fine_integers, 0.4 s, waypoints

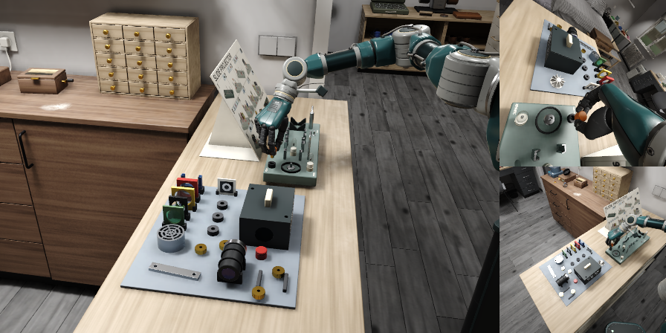R 207 -593 95, 1 0 -100, 96 26 1, 13, tips 15 31 124, 24 58 125, 7 62 125, -10 43 56, -22 42 51. Base. Camera 969 303 695, -53 -69 -49, -80 60 2
20668,-59251,9539,19004,24916,157,1344,1505,3144,12371,2376,5793,12469,651,6183,12453,-1001,4255,5566,-2182,4160,5064,0,0,0

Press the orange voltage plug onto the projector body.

20822,-59287,9472,18988,24912,149,22,1613,4623,11884,2190,5130,12213,615,5409,12107,-1054,4212,5606,-2114,4082,5141,1,-2,-1
